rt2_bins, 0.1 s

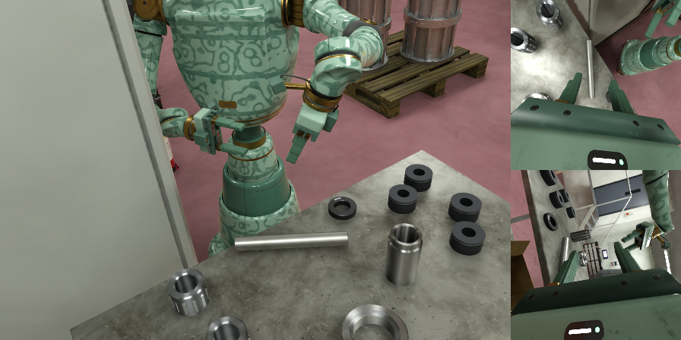R 429 144 193, 21 98 -1, 0 1 100, 64. L 578 323 293, 0 -40 -92, -100 -1 1, 50. Camera 1300 509 838, -73 -28 -62, -28 95 -10

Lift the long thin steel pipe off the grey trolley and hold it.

0 128 128 121 128 128 128 106 128 128 120 128 128 128 139
